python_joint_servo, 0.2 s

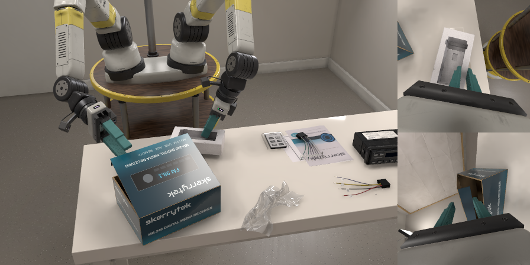R joints 9 40 -5 99 108 43 -47, 811 -137 158, 76 53 -37, -36 -12 -92, 52. L joints 12 39 9 95 9 56 60, 599 119 55, -14 -39 -91, -94 34 0, 16. Camera 1708 -83 781, -83 13 -54, 17 98 -2
right.servo_j([0.149, 0.697, -0.094, 1.725, 1.892, 0.752, -0.813])
right.gripper.move(0.052)
left.servo_j([0.208, 0.681, 0.154, 1.655, 0.161, 0.978, 1.049])
left.gripper.move(0.016)

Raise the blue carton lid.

right.servo_j([0.124, 0.654, -0.093, 1.661, 1.778, 0.697, -0.647])
left.servo_j([0.193, 0.609, 0.138, 1.661, 0.197, 1.007, 1.132])
left.gripper.move(0.013)
